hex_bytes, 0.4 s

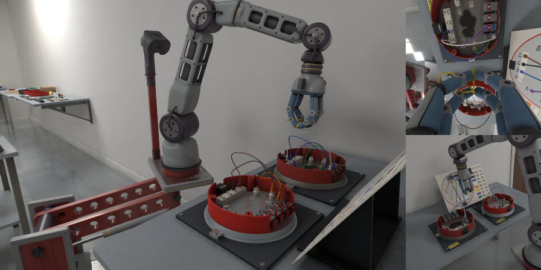R 304 196 806, -11 99 -5, 65 3 -76, 0, tips 18 -7 145, 18 8 145, -18 8 146, -18 -7 146. Base. Camera 414, -1 27 96, 100 2 0

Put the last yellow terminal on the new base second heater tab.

3C193488F7F451684BFFF800800800800800800800800800800800800800800800
